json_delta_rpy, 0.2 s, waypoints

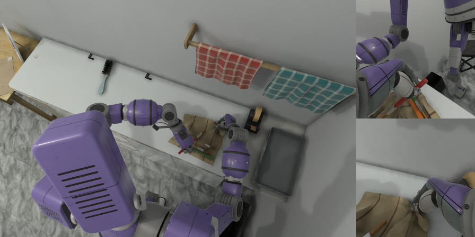R 554 -142 834, -12 46 -88, 99 -1 -14, 0, tips 15 41 125, 20 51 126, 4 51 125, -12 47 122. L 362 -31 881, -12 -5 -99, 47 88 -10, 5, tips 15 -37 124, 21 -57 125, 4 -57 125, -12 -55 121. Base. Camera 144 -190 1965, 30 21 -93, 39 -92 -8

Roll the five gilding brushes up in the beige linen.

{"right": {"position": {"x": -0.1, "y": 0.4, "z": 0.2}, "rotation": {"roll": -3.0, "pitch": -1.2, "yaw": 0.0}, "grip": 0.01, "thumb": {"thumb_x": 2.5, "thumb_y": 20.2, "thumb_z": -7.8}, "index": {"index_x": -0.6, "index_y": -12.1, "index_z": -4.9}, "middle": {"middle_x": 0.3, "middle_y": -4.4, "middle_z": -2.2}, "ring": {"ring_x": 0.0, "ring_y": -0.1, "ring_z": 0.0}}, "left": {"position": {"x": 17.5, "y": 27.7, "z": 12.8}, "rotation": {"roll": -1.9, "pitch": -3.5, "yaw": 19.4}, "grip": 0.00, "thumb": {"thumb_x": 1.1, "thumb_y": -15.2, "thumb_z": -5.3}, "index": {"index_x": -0.9, "index_y": 8.9, "index_z": -2.7}, "middle": {"middle_x": -0.5, "middle_y": 2.8, "middle_z": -1.2}, "ring": {"ring_x": 0.4, "ring_y": 2.7, "ring_z": -1.0}}}
